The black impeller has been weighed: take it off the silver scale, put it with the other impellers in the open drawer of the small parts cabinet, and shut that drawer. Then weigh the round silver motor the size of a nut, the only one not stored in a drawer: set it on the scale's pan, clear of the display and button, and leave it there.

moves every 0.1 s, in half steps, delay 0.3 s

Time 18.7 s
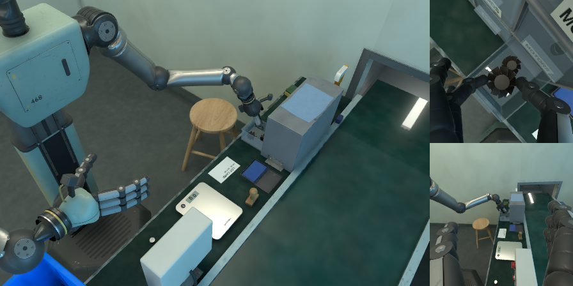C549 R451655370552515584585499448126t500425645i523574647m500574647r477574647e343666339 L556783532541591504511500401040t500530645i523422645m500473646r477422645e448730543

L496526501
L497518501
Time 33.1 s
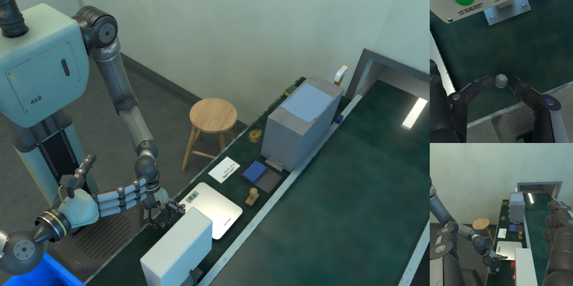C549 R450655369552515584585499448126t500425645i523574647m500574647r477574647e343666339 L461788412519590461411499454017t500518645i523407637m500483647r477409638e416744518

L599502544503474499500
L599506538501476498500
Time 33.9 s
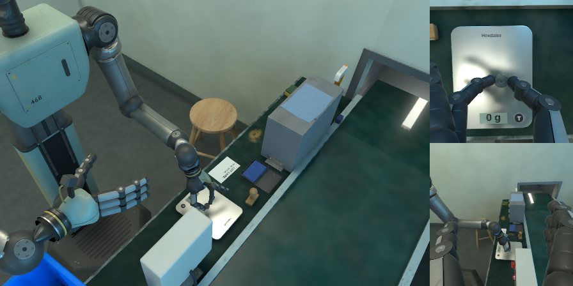C549 R451655369552515584585499448126t500425645i523574647m500574647r477574647e343666339 L498788431530591473431501428017t500518645i523407637m500483647r477409638e424743516

L499520502e508498502
L499514502e506498500
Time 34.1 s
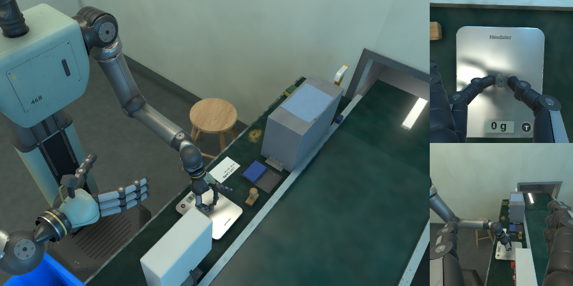C549 R451655369552515584585499448126t500425645i523574647m500574647r477574647e343666339 L503793433531591474434501425017t500518645i523407637m500483647r477409638e427742517

L499508502e504498499
L499502502e503500497
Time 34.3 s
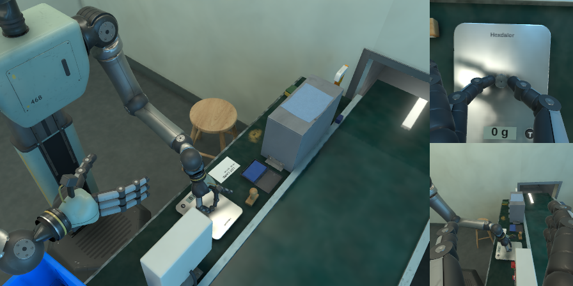C549 R451655370552515584585499448126t500425645i523574647m500574647r477574647e343666339 L503796433532591474434502425017t500518645i523407637m500483647r477409638e428742518

Le503500497
hold
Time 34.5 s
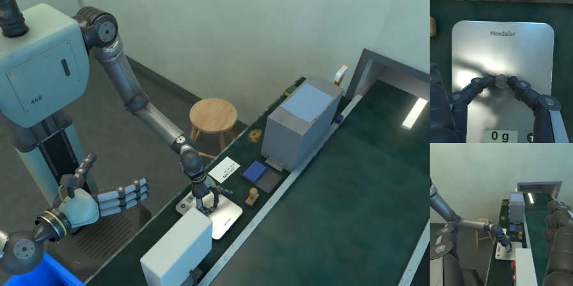C549 R451655369552515584585499448126t500425645i523574647m500574647r477574647e343666339 L503798433532591474434502425017t500518645i523407637m500483647r477409638e428742518

Lt500497499m500505498
Lt500499500i500499499m500502500
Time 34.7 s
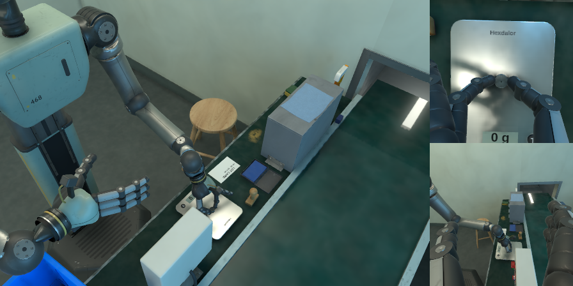C549 R451655369552515584585499448126t500425645i523574647m500574647r477574647e343666339 L503799433532591474434502425017t500518645i523407637m500483647r477409638e428742518

Lt500501500i500499500m500499500
hold
Lt500501500i500499499m500499500
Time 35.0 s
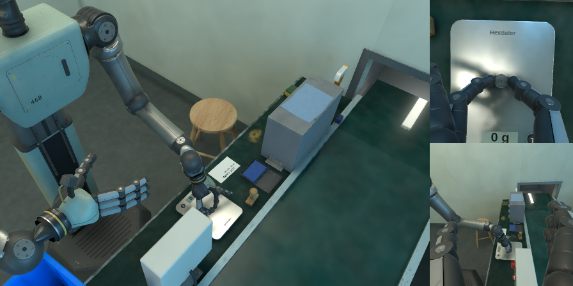C549 R451655369552515584585499448126t500425645i523574647m500574647r477574647e343666339 L503799433532591474434502425017t500518645i523407637m500483647r477409638e428742518

Lt500501500m500499500
L497496501t500503500m500497500
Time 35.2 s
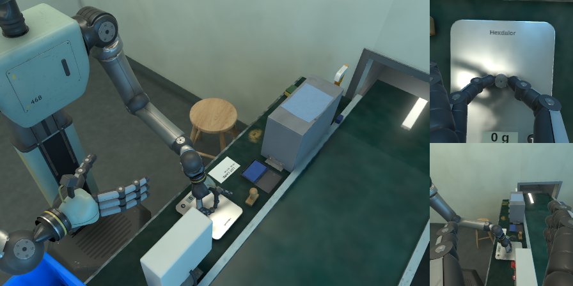C549 R451655369552515584585499448126t500425645i523574647m500574647r477574647e343666339 L503799433532591474434502425019t500519645i523407637m500482647r477409638e428742518

L497484503t500507500i500497498m500494500r500496497
L496468505t500510500i500494495m500491500r500492494
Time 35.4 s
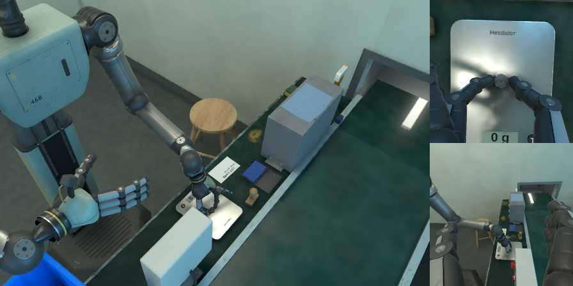C549 R451655369552515584585499448126t500425645i523574647m500574647r477574647e343666339 L503799433532591474434502425020t500519645i523407637m500482647r477409638e428742518

L491450510t500511499i500493495m500489499r500491493
L482436515498500499500t500512499i500495496m500489499r500492494
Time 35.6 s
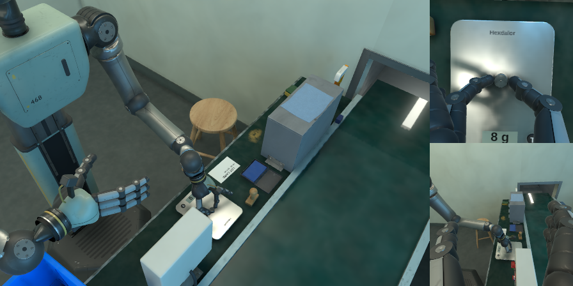C549 R451655369552515584585499448126t500425645i523574647m500574647r477574647e343666339 L503798433532591474434502425022t500520645i523407637m500481647r477409638e428742518

L469432526495500496500t500512500m500488500r500495496
L456432538494500494500t500513500i500497497m500488500
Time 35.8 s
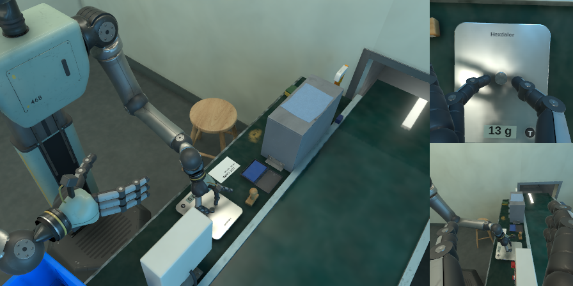C549 R451655369552515584585499448126t500425645i523574647m500574647r477574647e343666339 L502794433532591474434502425033t500526645i523403634m500475647r477405635e427742518

L447438548492502493500t500513500i500498498m500488500r500499499
L446442550490502493500t500513500m500488500
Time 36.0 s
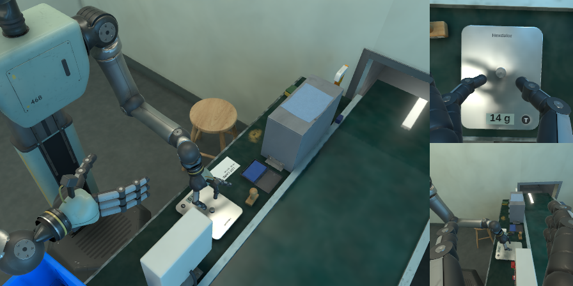C549 R451655369552515584585499448126t500425645i523574647m500574647r477574647e343666339 L500787435532591473434501425046t500532645i523400632m500469647r477399631e424743518

L447448548492500493500t500509500m500492500
L450452545492500493500
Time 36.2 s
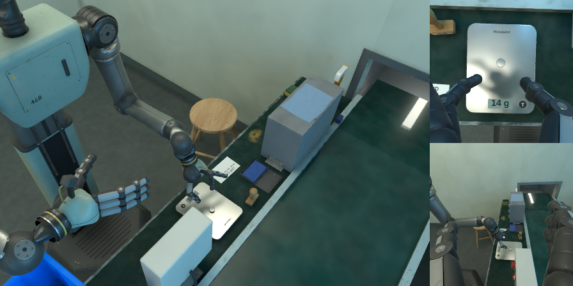C549 R451655369552515584585499448126t500425645i523574647m500574647r477574647e343666339 L496781438534589471434501425056t500537645i523399631m500464647r477399630e417744521

L465466531494500494500
L479478520497500497500
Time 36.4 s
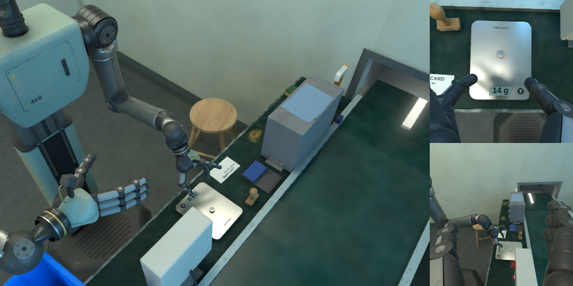C549 R450655370552515584585499448126t500425645i523574647m500574647r477574647e343666339 L489773445537587467434500425073t500546645i523398629m500455647r477399631e408744524

L490490512
hold
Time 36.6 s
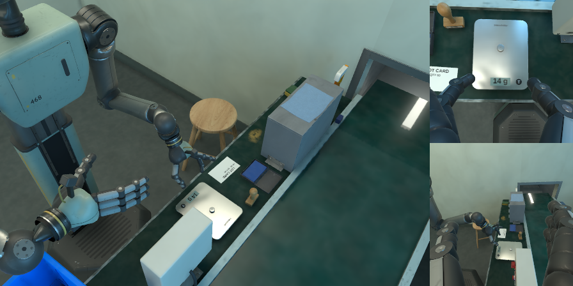C549 R450655370552515584585499448126t500425645i523574647m500574647r477574647e343666339 L485769448539585465434500425078t500548645i523398629m500453647r477399631e399744528

hold
hold
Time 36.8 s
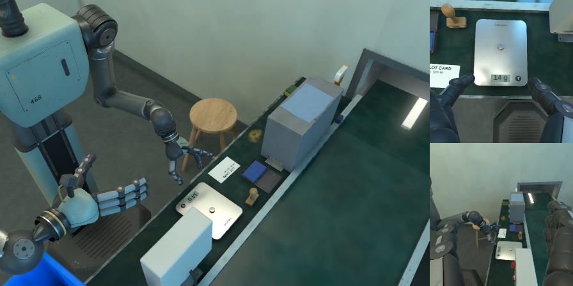C549 R450655370552515584585499448126t500425645i523574647m500574647r477574647e343666339 L483766451541584464434500425079t500549645i523398629m500453647r477399631e396743529

hold
hold
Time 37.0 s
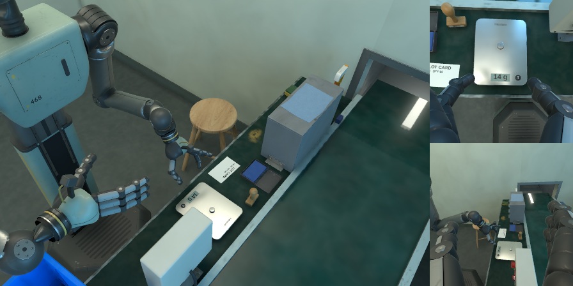C549 R451655369552515584585499448126t500425645i523574647m500574647r477574647e344666339 L482766451540584464434500425079t500549645i523398629m500453647r477399631e395743529

hold
hold
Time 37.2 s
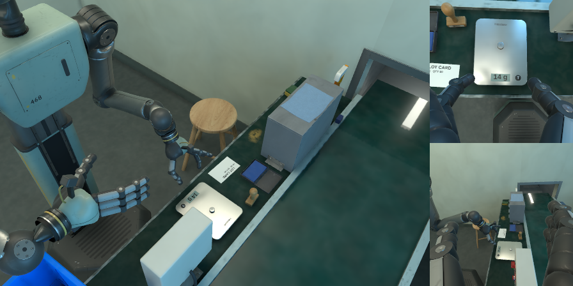C549 R451655369552515584585499448126t500425645i523574647m500574647r477574647e343666339 L482766451540584464434500425079t500549645i523398629m500453647r477399631e395743529

hold
hold
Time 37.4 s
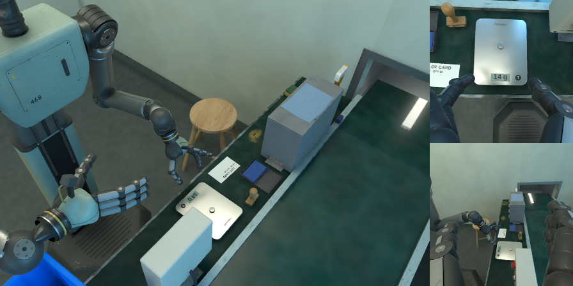C549 R451655369552515584585499448126t500425645i523574647m500574647r477574647e343666339 L482766451540584464434500425079t500549645i523398629m500453647r477399631e395743529

hold
hold
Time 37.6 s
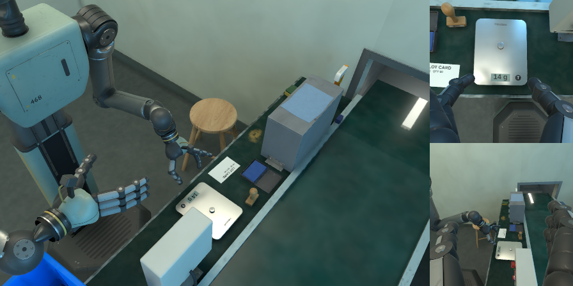C549 R451655369552515584585499448126t500425645i523574647m500574647r477574647e343666339 L482766451540584464434500425079t500549645i523398629m500453647r477399631e395743529

hold
hold
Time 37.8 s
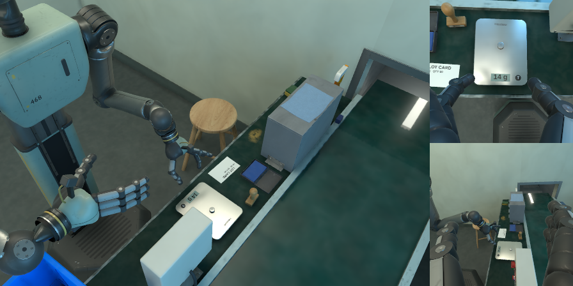C549 R451655369552515584585499448126t500425645i523574647m500574647r477574647e343666339 L482766451540584464434500425079t500549645i523398629m500453647r477399631e395743529

done
